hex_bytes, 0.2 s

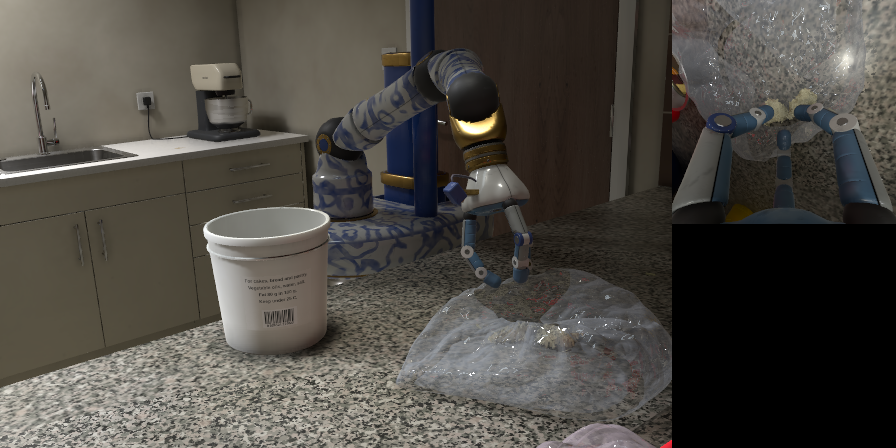R 222 306 857, 13 92 -37, -24 39 89, 28, tips 0 -22 147, 19 11 147, -19 11 146. Camera 404, -1 25 97, 100 5 0

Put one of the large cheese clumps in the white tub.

80782286879980787CBE68007A97FF83C8247FE7B78227FE
